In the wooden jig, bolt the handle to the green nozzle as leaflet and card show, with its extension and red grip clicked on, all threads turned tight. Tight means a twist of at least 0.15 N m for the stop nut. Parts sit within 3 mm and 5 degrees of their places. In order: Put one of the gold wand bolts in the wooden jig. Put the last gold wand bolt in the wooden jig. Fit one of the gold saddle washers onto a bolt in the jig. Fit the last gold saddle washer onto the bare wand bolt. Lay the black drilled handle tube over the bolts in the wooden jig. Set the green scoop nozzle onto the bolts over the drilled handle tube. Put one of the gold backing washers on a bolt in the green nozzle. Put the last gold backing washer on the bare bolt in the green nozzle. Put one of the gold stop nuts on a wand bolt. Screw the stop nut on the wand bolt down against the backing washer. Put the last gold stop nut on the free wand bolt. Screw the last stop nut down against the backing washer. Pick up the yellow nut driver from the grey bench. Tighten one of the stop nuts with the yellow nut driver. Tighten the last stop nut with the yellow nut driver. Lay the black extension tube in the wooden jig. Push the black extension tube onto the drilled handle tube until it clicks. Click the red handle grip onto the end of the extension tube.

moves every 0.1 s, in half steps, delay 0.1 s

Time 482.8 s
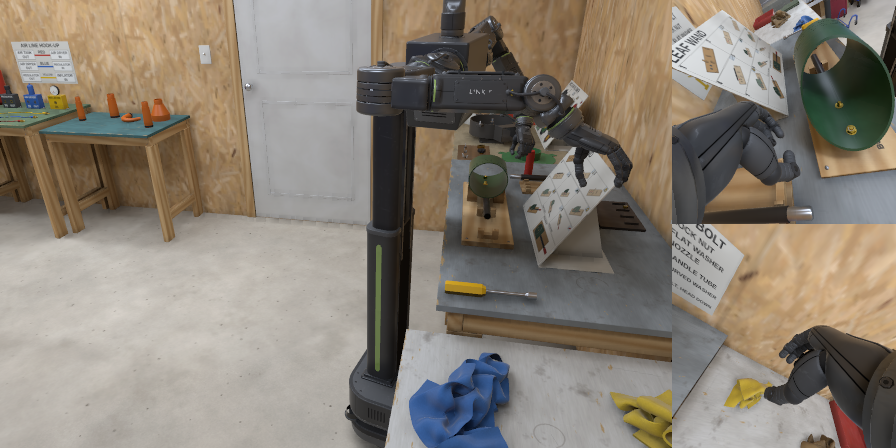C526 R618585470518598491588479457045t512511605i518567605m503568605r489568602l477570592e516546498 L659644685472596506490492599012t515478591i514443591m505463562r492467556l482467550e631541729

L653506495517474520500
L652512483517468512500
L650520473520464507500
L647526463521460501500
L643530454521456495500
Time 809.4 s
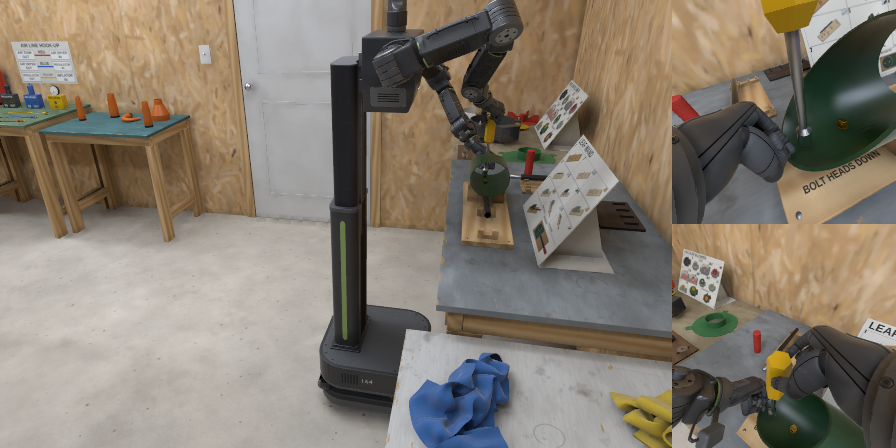C526 R630610683503585553600500494011t511525604i513560604m505538552r491536547l481536542e605523605 L632661689489587451404503527000t517463568i516466601m505464563r491466555l481468550e598585778

R498496498e504518484
R498494500500498500500e502512484 Li499496502
R498492498500496500500e499510480 L498502498
R498490498e499510480 Li499497502
R498488498e500508482
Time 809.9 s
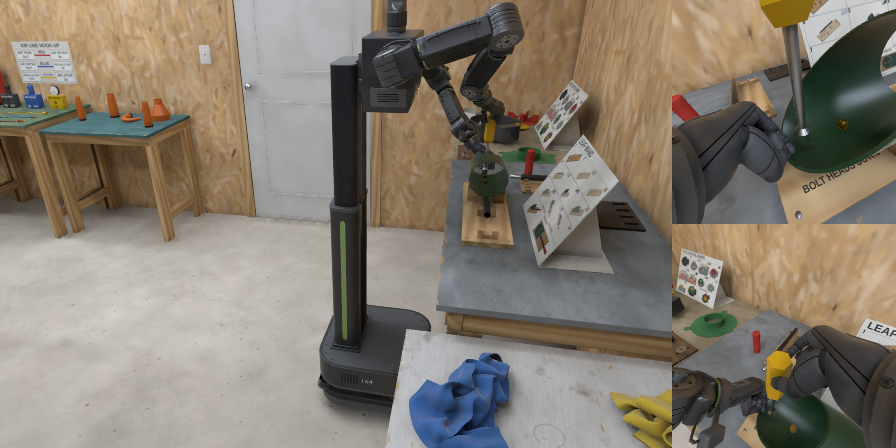C526 R630609683503585552600500494011t511525604i513560604m505538552r491536547l481536542e605526602 L631661689489587451404503527000t517463568i516467601m505464563r491466555l481468550e598585779

R498490498502498500500 L498504498i499498501
Li500499501
L496502498
R498498500500500500500
L496502498
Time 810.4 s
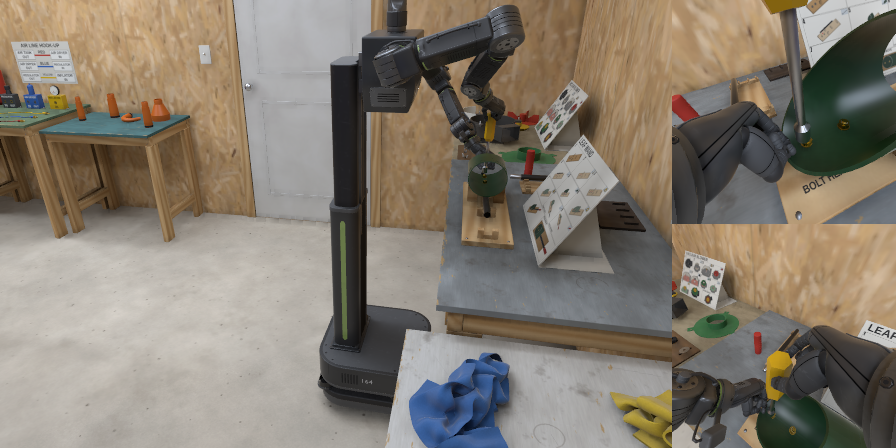C526 R630607683502585553600500496011t511525604i513560604m505538552r491536547l481536542e605527599 L631661689489587451404503527000t517463568i516469601m505464563r491466555l481468550e598585778

R498498498 L498504498i499497501
hold
Li499496502
Li499495502
hold
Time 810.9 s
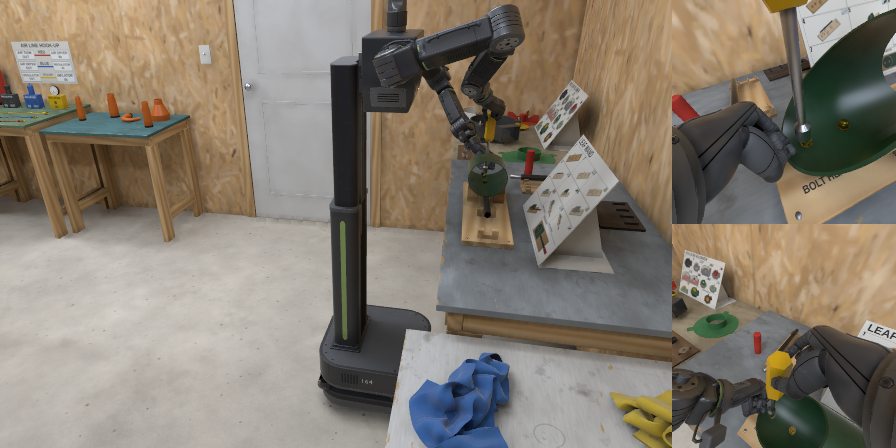C526 R630607682502585553600501495011t511525604i513560604m505538552r491536547l481536542e605527600 L632661689489587451404503527000t517463568i516469600m505464563r491466555l481468550e598585778

R496490498
R496482498500498500500e496498486
R498480498500488500500e495510470
R500488496500478500500e495522460 Li499496502
R502494496500470500500e495528456 Li499497502
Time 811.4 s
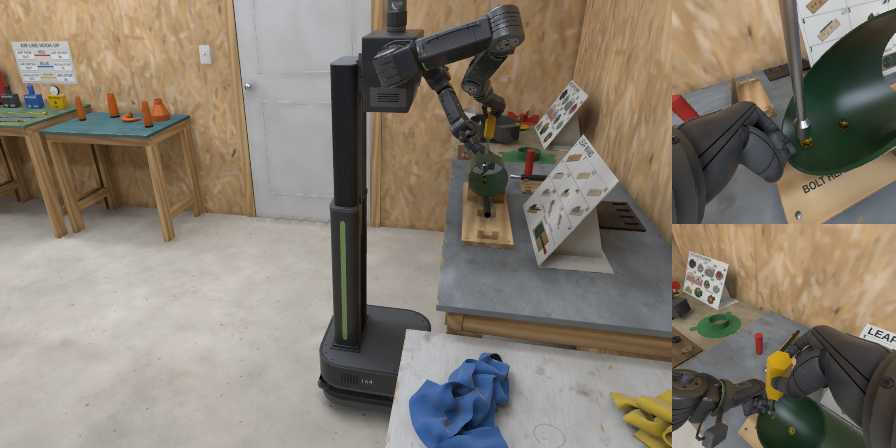C526 R630605683500585553600501499011t511525604i513560604m505538552r491536547l481536542e605527598 L631661689489587451404503527000t517463568i516468600m505464563r491466555l481468550e598585778

R502496496502466500500
R500498498502466500500e493520466 Li499498502
R500498498502466498500
R500498498502466498500
R500496498500464500500
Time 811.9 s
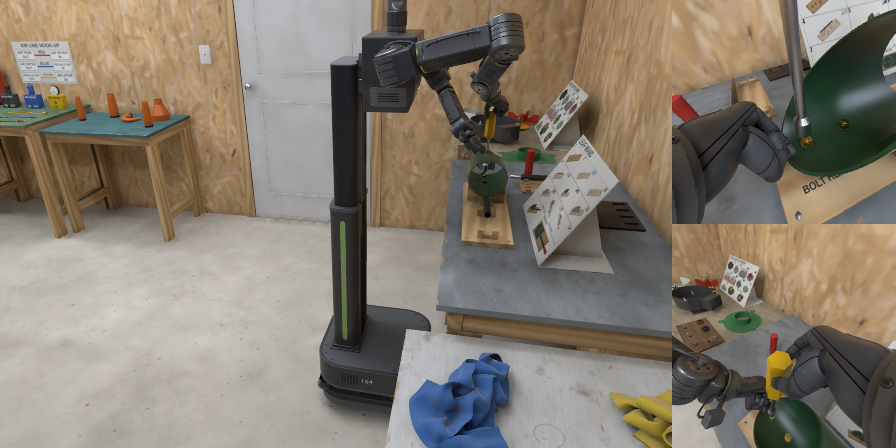C526 R630605682487585551597500523011t511525604i513560604m505538552r491536547l481536542e603531590 L632661689489587451404503527000t517463568i516469600m505464563r491466555l481468550e598585778

R500496498500466500500
R500496498500466500500
R500498498500466500500 Li499496502
R500498498500466500500
R500498498500466500500 Li499495502
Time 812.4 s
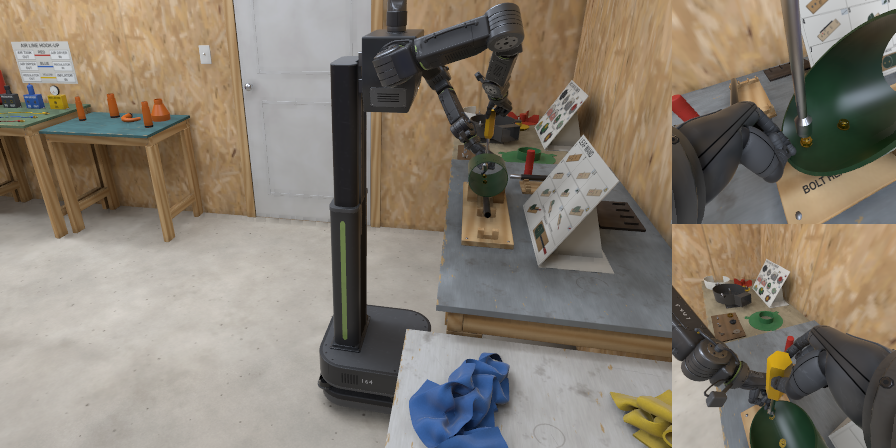C526 R630605682475585546588500548011t511525604i513560604m505538552r491536547l481536542e602526592 L632661689489587451404503527000t517463568i516469600m505464563r491466555l481468550e598585778

R500498498500466500500
R500498498500466500500 Li498494503
R500498498500466500500 Li498493503
R498498500500466500500e503490532
R498498500500466500500
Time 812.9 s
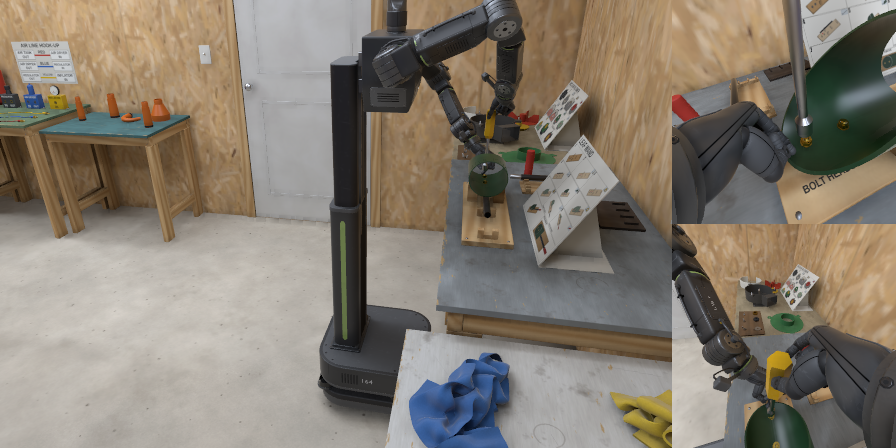C526 R630605682463585538573500568011t511525604i513560604m505538552r491536547l481536542e602519600 L631661689489587451404503527000t517463568i516468600m505464563r491466555l481468550e598585778

R500498498500466500500e509508520
R500498498500466500500
R500498498500466500500e512520512
R498498500500466500500
R498498500502466500500e514532506 Li499495503
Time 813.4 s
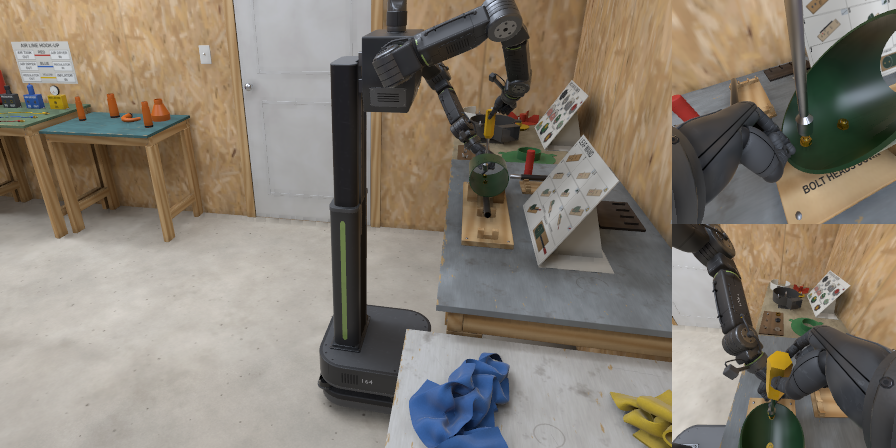C526 R630604682455585528553500585011t511525604i513560604m505538552r491536547l481536542e604520604 L632661689489587451404503527000t517463568i516468600m505464563r491466555l481468550e598585778

R498498500502466500500e514534506
R500498500500466500500e514538504
R500498500500466500500 L498502498i499495502
R500498500500466500500e514538510
R498498500502464500500e514540510 Li499494502
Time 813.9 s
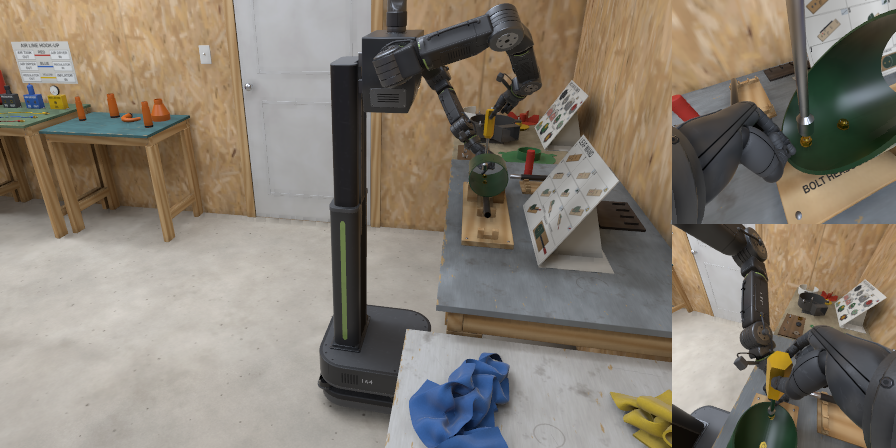C526 R630604682449585516530500595011t511525604i513560604m505538552r491536547l481536542e606527606 L631661689489587451404503527000t517463568i516468600m505464563r491466555l481468550e598585779

R498498500500466500500e514544510
R498498500500466500500
R498498500500466498500e512544516 Li499495503
R498498500502466498500
R496498500502466500500t508537479e510548518 Li499496502
